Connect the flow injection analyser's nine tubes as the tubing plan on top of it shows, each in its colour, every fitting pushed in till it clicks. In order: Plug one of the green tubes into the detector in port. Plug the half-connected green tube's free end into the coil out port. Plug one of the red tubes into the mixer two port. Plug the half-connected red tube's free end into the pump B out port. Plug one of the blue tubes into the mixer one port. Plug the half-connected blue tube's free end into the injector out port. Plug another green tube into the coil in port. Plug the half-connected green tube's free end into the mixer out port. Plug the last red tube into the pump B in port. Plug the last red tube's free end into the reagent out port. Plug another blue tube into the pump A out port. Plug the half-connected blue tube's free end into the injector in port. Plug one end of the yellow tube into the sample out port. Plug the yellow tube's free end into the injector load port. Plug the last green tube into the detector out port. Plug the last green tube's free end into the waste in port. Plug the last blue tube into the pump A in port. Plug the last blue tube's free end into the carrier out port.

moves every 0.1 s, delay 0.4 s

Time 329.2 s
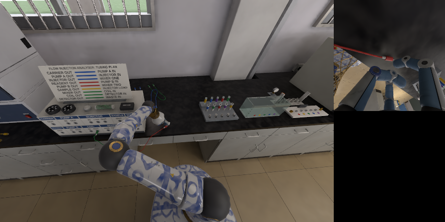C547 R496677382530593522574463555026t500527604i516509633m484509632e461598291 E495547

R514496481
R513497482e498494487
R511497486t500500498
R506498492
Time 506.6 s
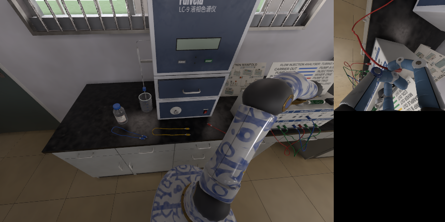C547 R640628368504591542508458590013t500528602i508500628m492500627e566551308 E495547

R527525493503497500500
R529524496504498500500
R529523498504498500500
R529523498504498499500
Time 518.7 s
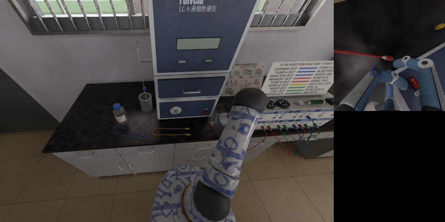C547 R591679387460586532433449553026t500528602i516509632m485509633e574570325 E495547

R500502500t500500499
Rt500500498
hold
hold
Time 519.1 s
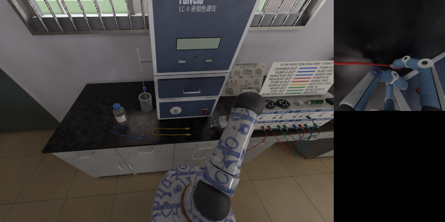C547 R592687387459586531432448552026t500528602i516509632m485509633e577576328 E495547

Rt500500501i492495502m508495502
Ri487492491m513492490
Rt500500502i486492489m514491489
Ri486493487m513492487
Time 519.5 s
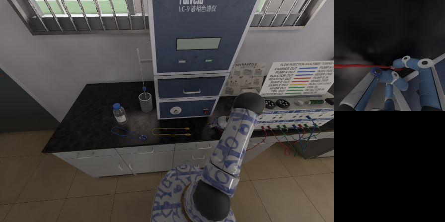C547 R592688387459586531432449552026t500528600i516509632m485509633e577576328 E495547

Ri486496487m514495487
Ri484499487m515498487
Rt500500498
Ri485501489m515500489
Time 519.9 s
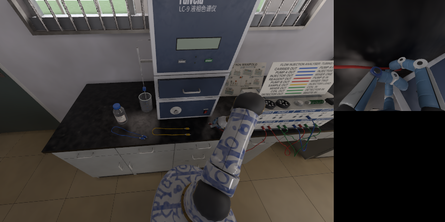C547 R592688387459586531432449552015t500528602i509502629m491503629e577576328 E495547

hold
hold
R504489497
R508479493
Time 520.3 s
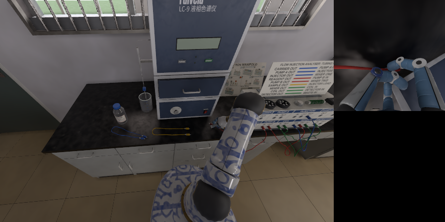C547 R592688387459586531432449552013t500528602i508500626m492500626e577576328 E495547

R513475489500502500500
R517478485500504500500
R526483478499509500500
R534486470499513500500e507487485
R540488465499515500500
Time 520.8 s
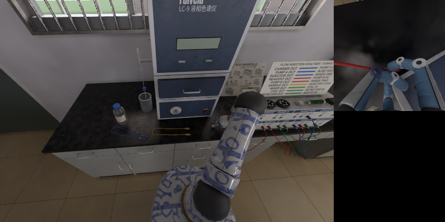C547 R593683385459586531432449552013t500528600i508500626m492500626e577573326 E495547

R542489464499517500500
R544491465499518499500
R545492468500518499500
R547495473500519500500
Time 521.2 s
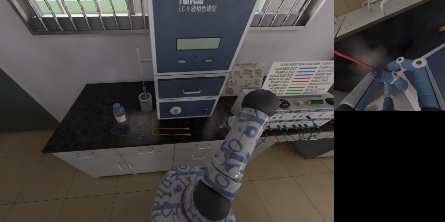C547 R604676376464586536438449560013t500528601i508500626m492500626e578567320 E495547

R551497479500520500500
R553499484500521500500
R551498490500522499500e513512498
R542495501502520499500e507510502
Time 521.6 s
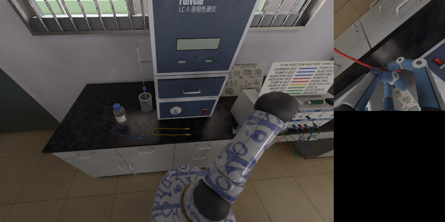C547 R621672364473587542453450573013t500528600i508500626m492500626e584564312 E495547

R530493512503517500500e504507503
R518501516503511500500
R508511515502506499500
R502516513
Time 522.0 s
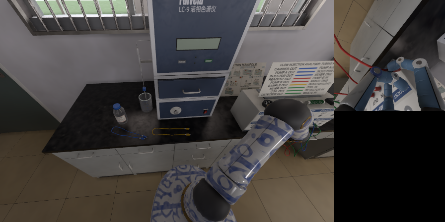C547 R646671355488586549481450584013t500528601i508500626m492500626e591568309 E495547

R499515509
R499509505
hold
hold
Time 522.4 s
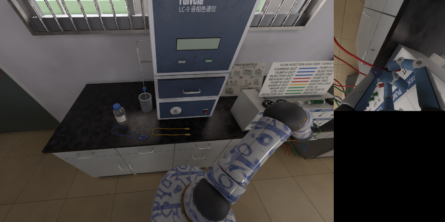C547 R655671360496585553495447585013t500528600i508500626m492500626e593572310 E495547

hold
hold
R500500500
hold
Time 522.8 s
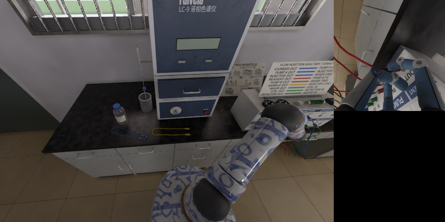C547 R655676363498584554496446584013t500528600i508500626m492500626e594574312 E495547

hold
hold
hold
hold
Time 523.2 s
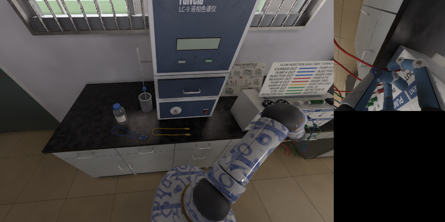C547 R655676363498584554496446584013t500528601i508500626m492500626e594574312 E495547

hold
R499501503
R499502507
R500502508
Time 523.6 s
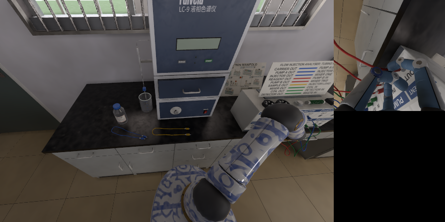C547 R655676363498584554496446584013t500528600i508500626m492500626e594574312 E495547

R501501507
R502500506
R502501505
R501501504
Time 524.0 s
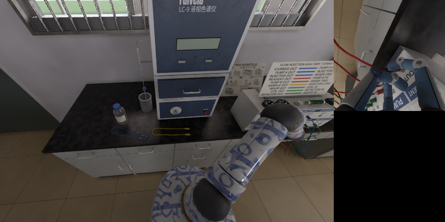C547 R655676364498584554496446584013t500528600i508500626m492500626e594575312 E495547

R500500505
R498499505498500500500
R498499505497500500500
R498500506
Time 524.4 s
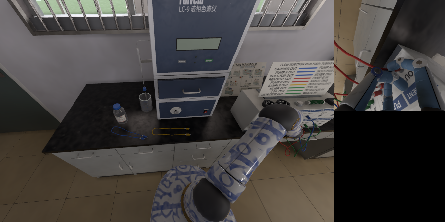C547 R656677367498584553496446584013t500528600i508500626m492500626e594577314 E495547

R498500506499500500500
R498500505
hold
hold
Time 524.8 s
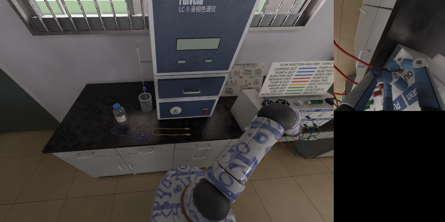C547 R655677368498586552496448586013t500528600i508499625m492499625e593577315 E495547

hold
hold
R498500507
R497500511
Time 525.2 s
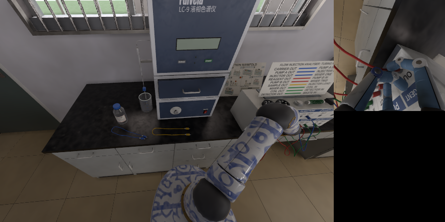C547 R655677368498586551496449586013t500528601i508499625m492499625e593577316 E495547

R497501513
R497501514t500500502
R496501514
R496501514
hold
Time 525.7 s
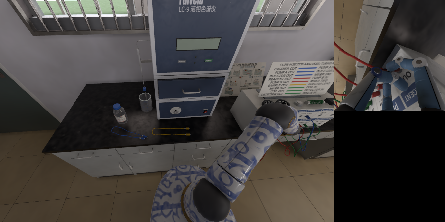C547 R655677369498586551496449586014t500528600i508497624m492497623e593577316 E495547

R497500510t500500498
R499500505
R501500500
R501500497
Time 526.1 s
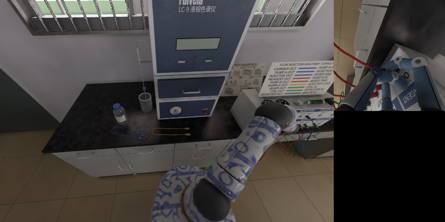C547 R655677371498586551496449586015t500528602i508495622m491495622e593578317 E495547

R500500495
hold
R499500499
hold
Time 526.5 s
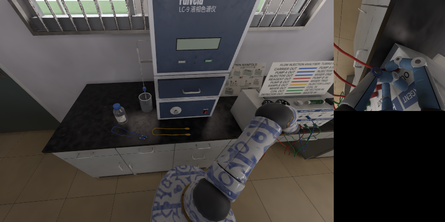C547 R655677370498586551496449586015t500528600i508496623m492496623e593578316 E495547

hold
hold
hold
hold
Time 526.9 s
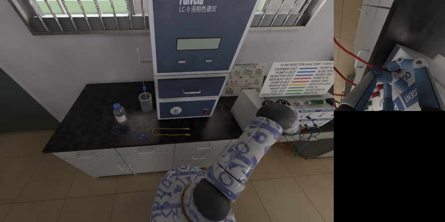C547 R655677369498586551496449586013t500528600i508500625m492499625e593577315 E495547

Ri505503508m495503508
Ri514509510m486509510
Rt500500501i513512510m487512510
Ri514514508m487515508
Rt500500502i501503505m499505505
Ri493496503m507496503
